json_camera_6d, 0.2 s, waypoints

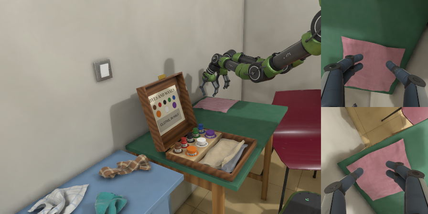R 457 -157 1649, 9 94 34, 52 25 -82, 51, tips 0 -34 146, 12 34 147, -12 34 147. L 331 -91 1506, 10 94 34, -85 -10 52, 52, tips 0 35 145, 12 -34 147, -12 -34 146. Base. Camera 1357, -10 -93 -34
{"right": {"position": [0.457, -0.157, 1.649], "rotation": [0.849, -0.253, 0.463, 0.520, 0.247, -0.818], "gripper": 0.051, "thumb": [0.000, -0.034, 0.146], "index": [0.012, 0.034, 0.147], "middle": [-0.012, 0.034, 0.147]}, "left": {"position": [0.331, -0.091, 1.506], "rotation": [-0.517, 0.338, -0.786, -0.851, -0.100, 0.516], "gripper": 0.052, "thumb": [0.000, 0.035, 0.145], "index": [0.012, -0.034, 0.147], "middle": [-0.012, -0.034, 0.146]}, "base": [0.000, 0.000, 0.000]}

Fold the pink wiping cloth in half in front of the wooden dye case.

{"right": {"position": [0.459, -0.134, 1.657], "rotation": [0.849, -0.252, 0.464, 0.520, 0.248, -0.818], "gripper": 0.052, "thumb": [0.000, -0.035, 0.146], "index": [0.012, 0.034, 0.147], "middle": [-0.012, 0.034, 0.147]}, "left": {"position": [0.333, -0.068, 1.514], "rotation": [-0.516, 0.338, -0.787, -0.851, -0.100, 0.516], "gripper": 0.052, "thumb": [0.000, 0.035, 0.145], "index": [0.012, -0.034, 0.147], "middle": [-0.012, -0.034, 0.147]}, "base": [0.000, 0.000, 0.000]}
